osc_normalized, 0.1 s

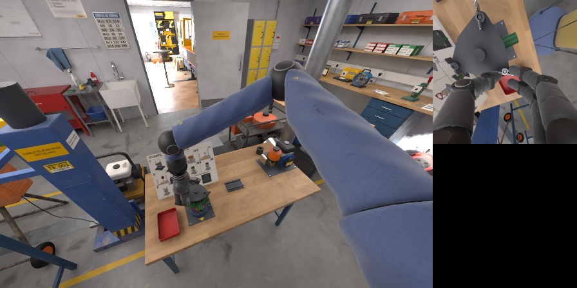R 531 161 212, 0 0 -100, -100 9 0, 13, tips 0 -19 177, 15 17 178, -15 17 178. Base. Camera 144 -1 884, 77 1 -64, 2 -100 0

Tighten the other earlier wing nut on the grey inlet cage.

[-0.001, -0.001, 0.003, 0.000, 0.000, 0.080, 0.58, 0.000, -0.060, -0.002, 0.000, 0.064, -0.002, 0.000, 0.050, 0.000, 0.000, 0.000, 0.000]
